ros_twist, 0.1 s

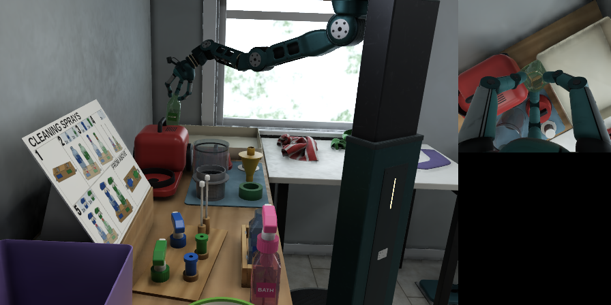R 727 291 302, 39 17 -91, -1 -98 -19, 31, tips 0 -25 152, 22 12 152, -19 11 151. Base. Camera -860 1069 602, 79 -53 -30, -55 -84 3

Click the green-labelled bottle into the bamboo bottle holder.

twist: {linear: {x: -0.001, y: -0.002, z: 0.098}, angular: {x: 0.00, y: 0.00, z: 0.00}}
gripper: {position: 0.016}
thumb: {thumb_x: 0.000, thumb_y: 0.000, thumb_z: 0.000}
index: {index_x: 0.000, index_y: -0.010, index_z: 0.000}
middle: {middle_x: 0.000, middle_y: 0.000, middle_z: 0.000}
cmd_vel: {linear: {x: 0.000, y: 0.000}, angular: {z: 0.00}}
